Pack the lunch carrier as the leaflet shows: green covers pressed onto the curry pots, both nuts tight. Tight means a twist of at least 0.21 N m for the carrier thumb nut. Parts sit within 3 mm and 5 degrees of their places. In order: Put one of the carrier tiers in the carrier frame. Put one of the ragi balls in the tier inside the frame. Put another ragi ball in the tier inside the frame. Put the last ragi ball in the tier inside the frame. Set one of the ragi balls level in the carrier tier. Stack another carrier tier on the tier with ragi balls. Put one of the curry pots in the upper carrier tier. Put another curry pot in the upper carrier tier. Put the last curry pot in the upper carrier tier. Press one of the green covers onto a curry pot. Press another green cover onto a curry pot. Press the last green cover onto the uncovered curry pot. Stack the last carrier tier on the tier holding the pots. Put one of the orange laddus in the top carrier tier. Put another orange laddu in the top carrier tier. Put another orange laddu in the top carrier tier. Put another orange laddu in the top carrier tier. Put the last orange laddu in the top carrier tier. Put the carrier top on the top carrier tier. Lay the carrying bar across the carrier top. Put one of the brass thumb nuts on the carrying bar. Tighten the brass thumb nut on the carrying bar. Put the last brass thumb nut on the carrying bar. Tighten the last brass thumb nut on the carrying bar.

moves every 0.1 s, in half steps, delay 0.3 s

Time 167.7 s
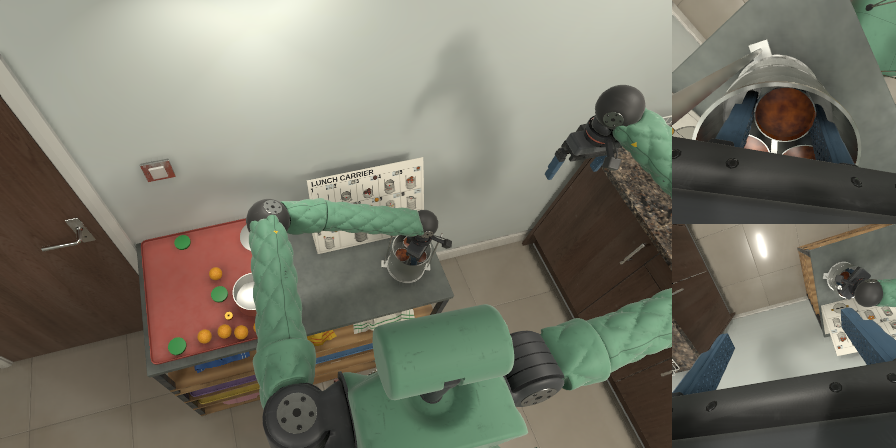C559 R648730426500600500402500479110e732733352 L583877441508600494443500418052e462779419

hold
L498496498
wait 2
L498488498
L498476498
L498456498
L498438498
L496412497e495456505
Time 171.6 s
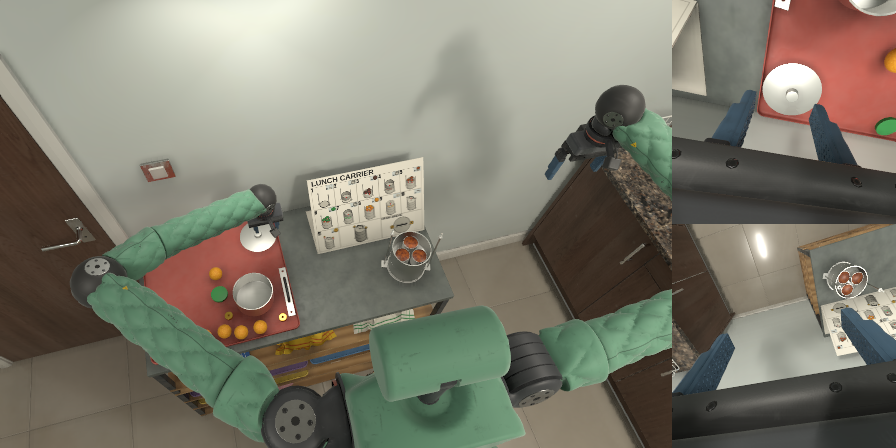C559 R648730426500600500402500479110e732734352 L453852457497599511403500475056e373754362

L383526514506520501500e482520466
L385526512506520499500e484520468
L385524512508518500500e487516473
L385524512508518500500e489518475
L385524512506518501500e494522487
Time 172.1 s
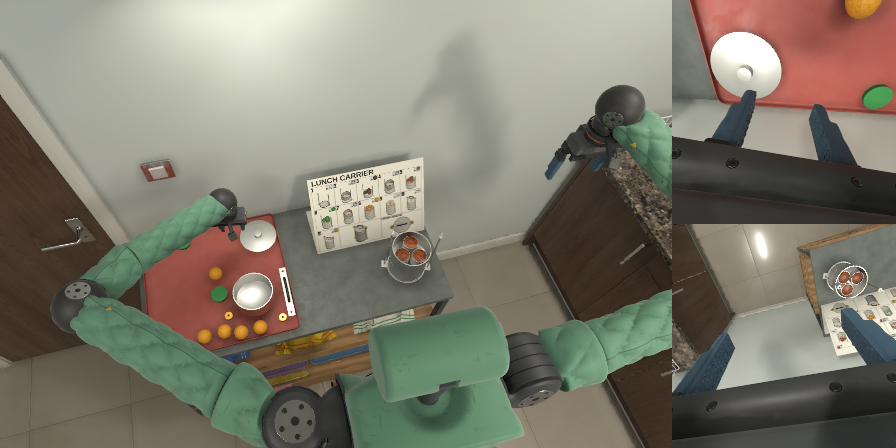C559 R648730426500600500402500479110e732734352 L421860461499599517400500494056e365757349

L389524513506518501500e496526489
L389524513506518499500e499522496
L394536512506518499500e502532500
L400540511506518499500e506534509
L427554506506516499500e511540518
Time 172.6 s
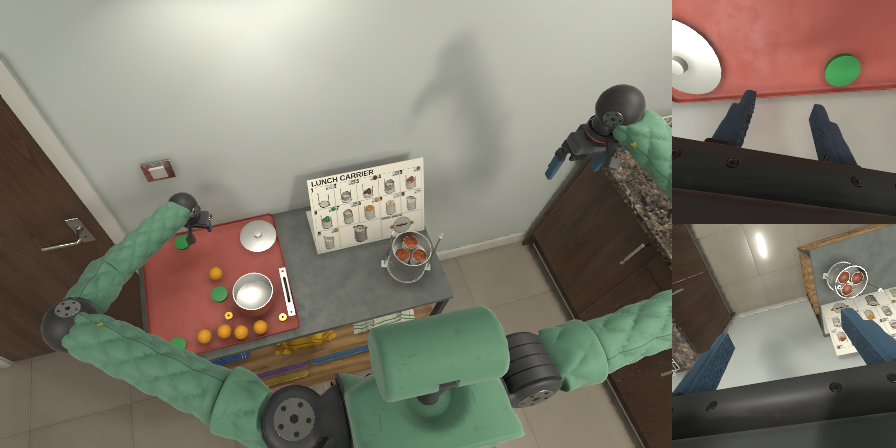C559 R648729426500600500402500479110e732734352 L392866465502598522401500511056e361761341

L459558502506512501500e513538525
L482552500504510501500
L494534501
L500518498502504500500
hold
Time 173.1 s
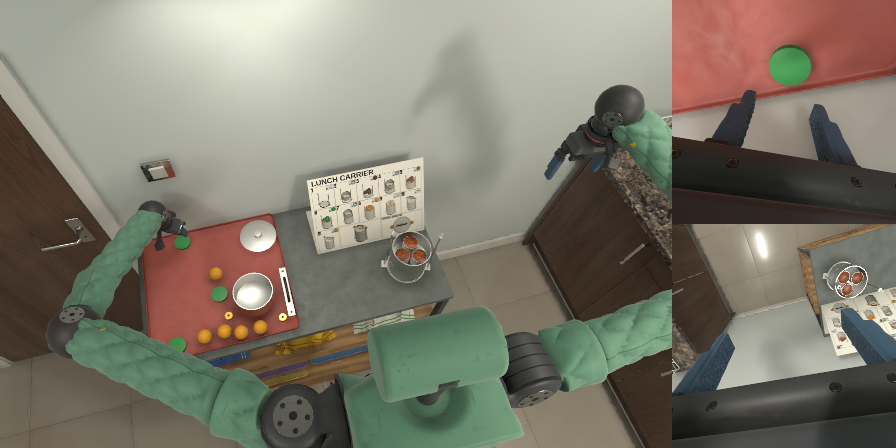C559 R648730426500600500402500479110e732734352 L372877468507597525403501524056e361768340

hold
hold
L500498498
hold
L502500498
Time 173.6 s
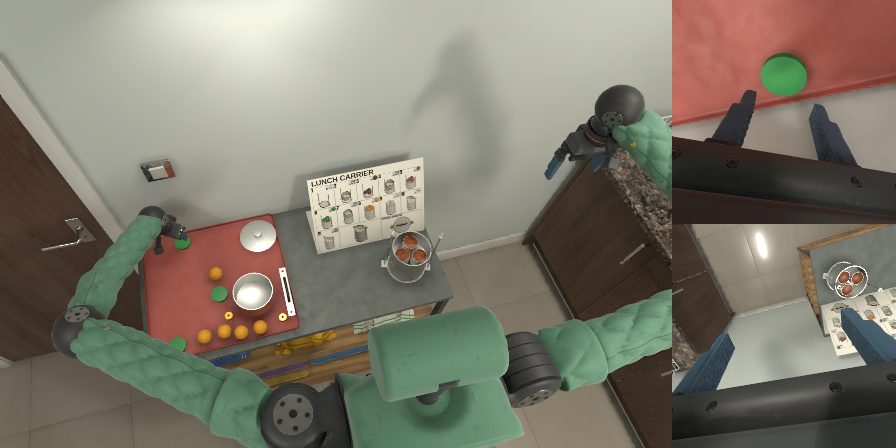C559 R648730426500600500402500479110e732734352 L370884468508596526404500529056e362771341

hold
L502498498
hold
hold
L501520496500500500516
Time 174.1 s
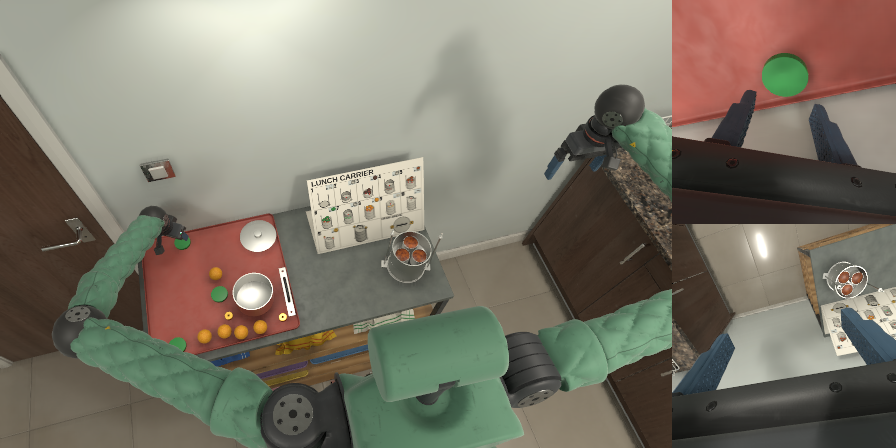C559 R648730426500600500402500479110e732734352 L371884468508596526404500529056e362771341

L501544496
L503558496
L500552498e519530528
L501540496e517524528
L499526496
L499510496
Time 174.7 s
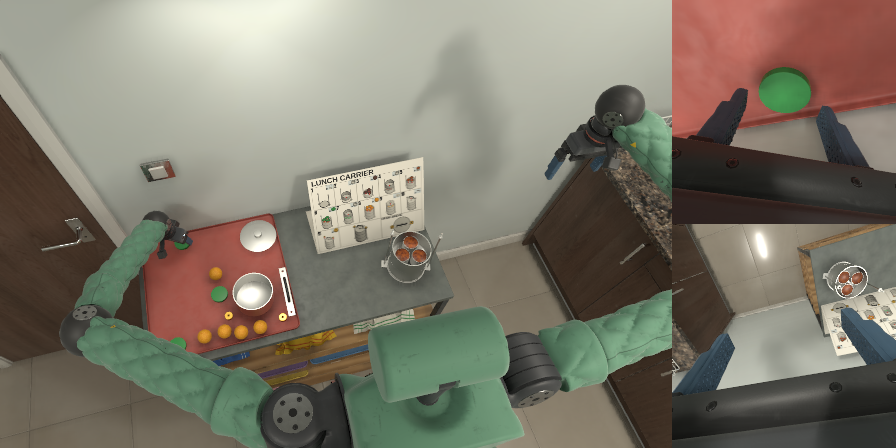C559 R648730426500600500402500479110e732734352 L371892468508596526404500529072e364776343

hold
hold
hold
hold
hold
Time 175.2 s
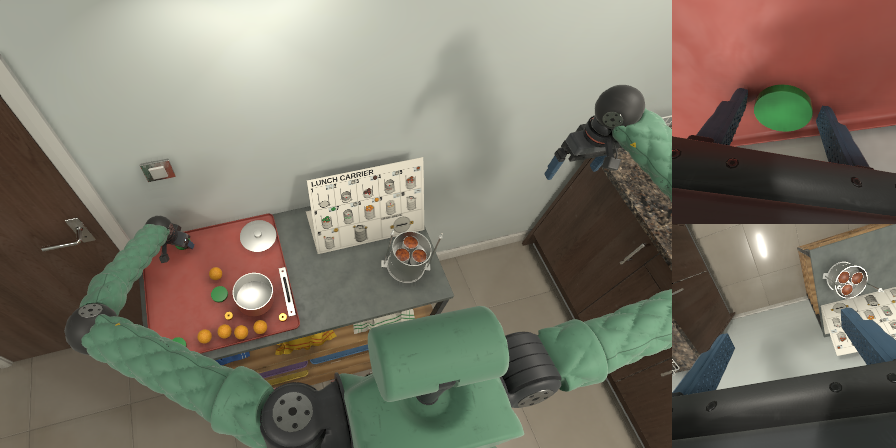C559 R648730426500600500402500479110e732734352 L371899468508596526404500529072e365778345

hold
L498496498
hold
hold
L500496498
hold
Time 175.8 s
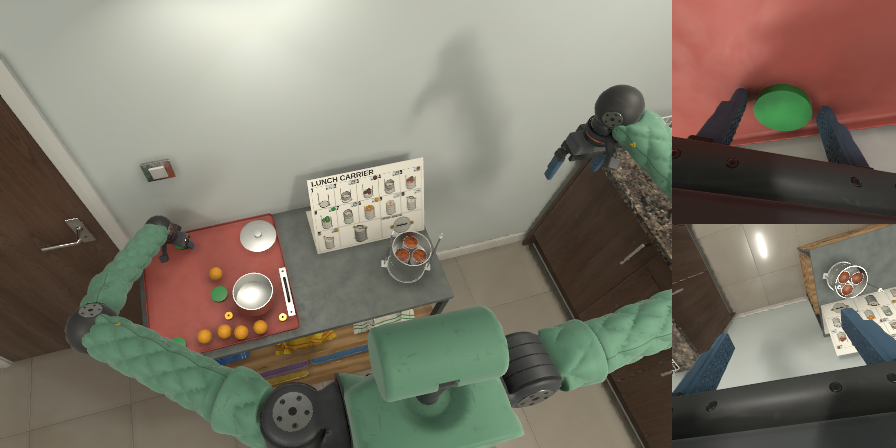C559 R648730426500600500402500479110e732734352 L371899468508596526404500529072e365778345

L500496498500500500477
hold
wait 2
L501490496
L501476494
L502456492502500500490
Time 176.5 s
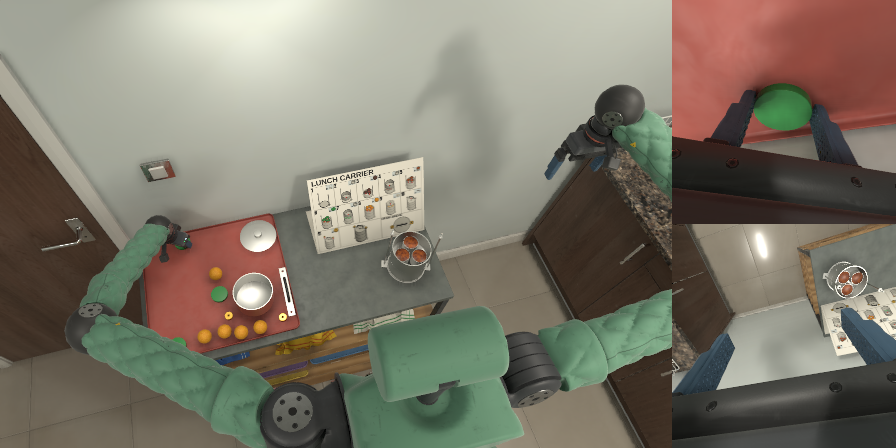C559 R648730426500600500402500479110e732734352 L371899468508596526404500529057e365778345

L504438489
L516420483500504500500e487468483
L529408475498510500500e486458479
L551404467498516498500e485458475
L571412463500524498500
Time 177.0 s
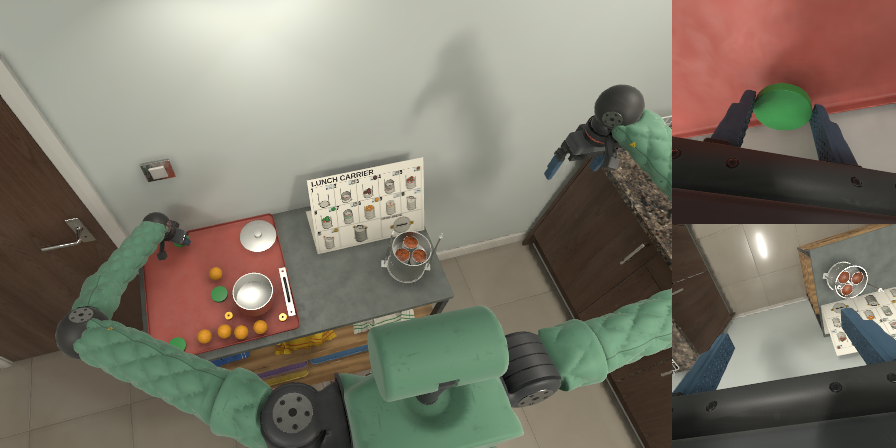C559 R648730426500600500402500479110e732734352 L371891467507596527404499529057e363774341

L585424460500528500500
L590428457498530500500
L590430457498530500500e493476482
L592430457498532498500e496478489
L592432457500532498500e497480493
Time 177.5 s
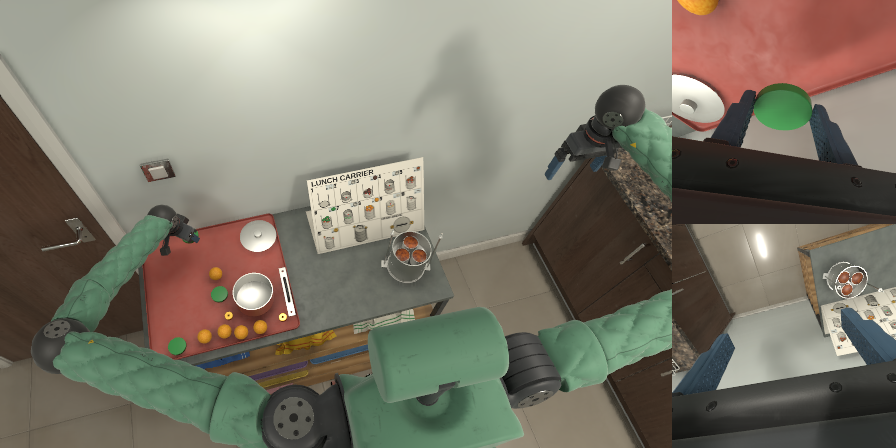C559 R648730426500600500402500479110e732734352 L385869459511596526410499543057e358764331

L594434457500532500500e498480498
L596438460500532500500e501484506
L597438462498530500500e505484515
L603444465498532498500e506486522
L606446468498532498500e510486533
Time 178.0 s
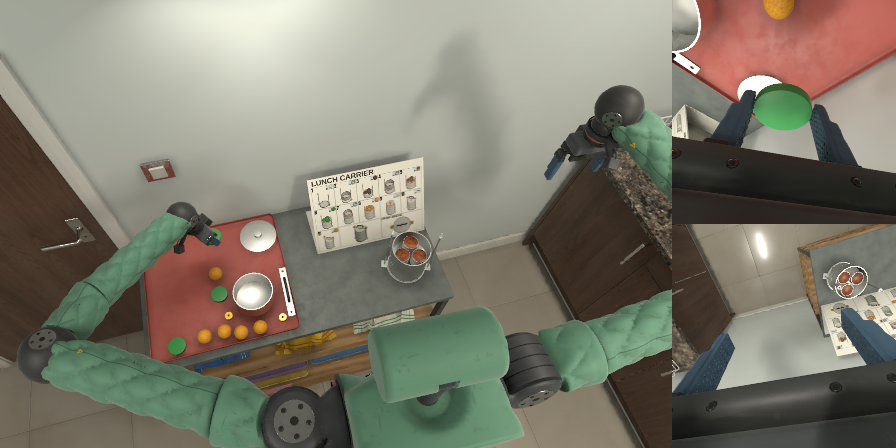C559 R648730426500600500402500479110e732734352 L411851448518596521426499568057e355758324

L607452472498532500500e512486541
L611456475500532500500e518486553
L609460477500532500500e521488559
L612462479500532498500e527490569
L613468484500532498500e533488578
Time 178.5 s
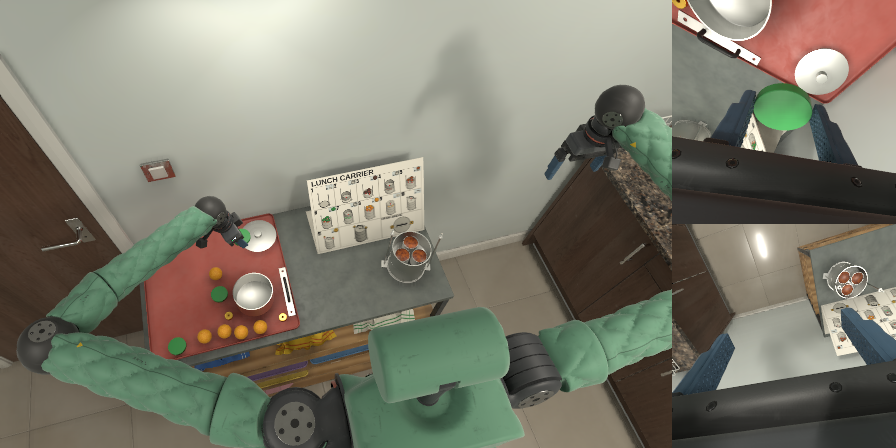C559 R648730426500600500402500479110e732734352 L435838441523596515446500584057e357753328

L615480486500532500500e538494585
L616476490500530500500e543492590
L618482493498530498500e547492593
L617490497500530498500e556496599
L614492500500528500500e562500600
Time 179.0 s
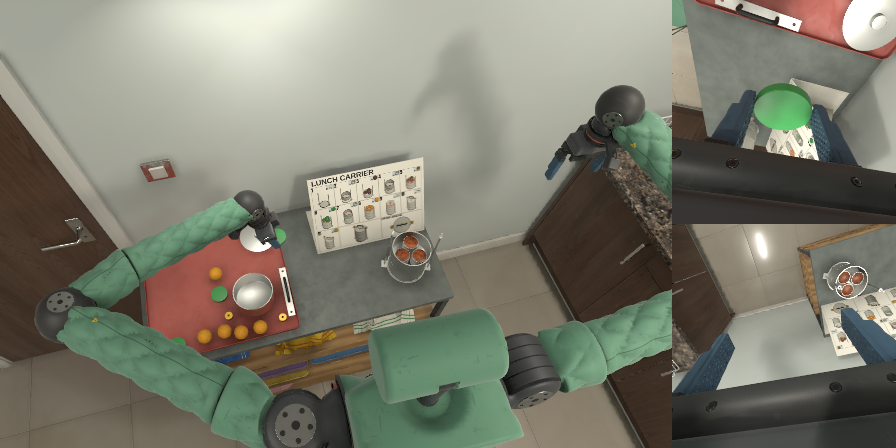C559 R648730426500600500402500479110e732734352 L466830436526596508474499596057e363750343

L614494502500528500500e570502601
L614498502500528500500e572506598
L614496502500528498500e577504595
L616496503500528498500e583506594
L614496502500528498500e590508591
